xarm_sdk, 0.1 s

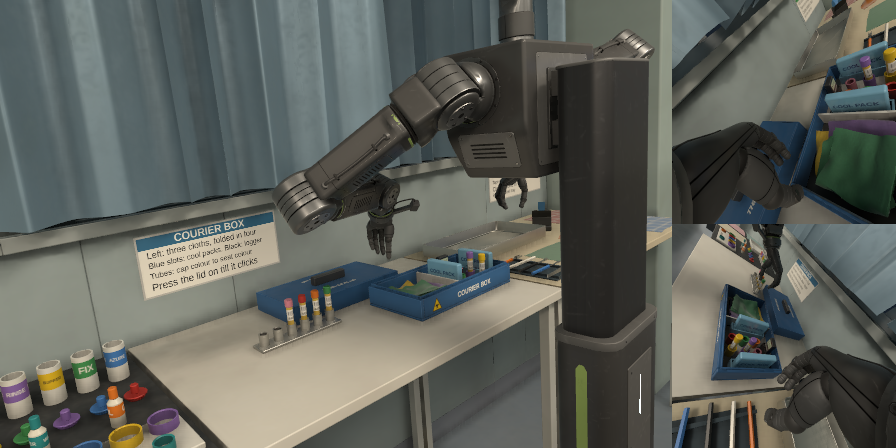R 301 -398 205, 0 1 -100, 70 72 0, 32, tips 13 17 105, 18 62 105, 4 62 105, -11 62 102, -23 63 92. L 408 33 152, 0 -1 -100, -77 64 -1, 33, tips 13 -17 105, 18 -63 106, 3 -63 106, -11 -63 102, -23 -65 92. Base. Camera -464 921 473, 76 -63 -19, -65 -75 -10
right.set_servo_cartesian([301.3, -398.1, 205.0, 179.8, -0.3, 136.0])
right.set_gripper_position(340)
right.move_thumb(12.7, 16.8, 104.5)
right.move_index(17.7, 61.6, 105.2)
right.move_middle(3.5, 61.6, 105.3)
right.move_ring(-10.8, 62.2, 102.4)
right.move_little(-23.4, 63.2, 91.6)
left.set_servo_cartesian([407.9, 33.4, 151.7, -179.6, -0.1, -129.9])
left.set_gripper_position(353)
left.move_thumb(12.6, -16.5, 104.5)
left.move_index(17.9, -62.6, 105.5)
left.move_middle(3.5, -62.6, 105.7)
left.move_ring(-10.7, -62.5, 102.2)
left.move_little(-22.9, -64.5, 91.9)
base.move(0.0, 0.0, 0.0)

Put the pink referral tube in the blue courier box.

right.set_servo_cartesian([301.2, -398.2, 204.9, 179.8, -0.3, 136.0])
right.set_gripper_position(341)
right.move_thumb(12.6, 17.1, 104.5)
right.move_index(17.7, 61.8, 105.2)
right.move_middle(3.6, 61.5, 105.4)
right.move_little(-23.4, 63.3, 91.6)
left.set_servo_cartesian([421.0, 90.0, 151.2, -179.7, -0.1, -127.4])
left.set_gripper_position(352)
left.move_thumb(12.8, -17.1, 104.5)
left.move_index(17.2, -62.4, 105.5)
left.move_ring(-10.0, -62.3, 102.2)
left.move_little(-23.1, -63.8, 91.8)
